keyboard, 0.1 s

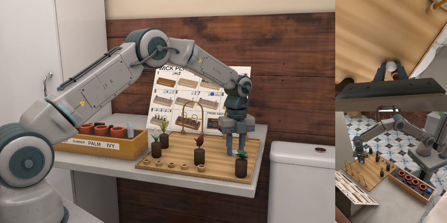R 218 405 998, 0 100 1, 98 0 19, 30. Camera 427, -1 25 97, 100 2 0

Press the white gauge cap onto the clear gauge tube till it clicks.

> a4 r11 w1 x30
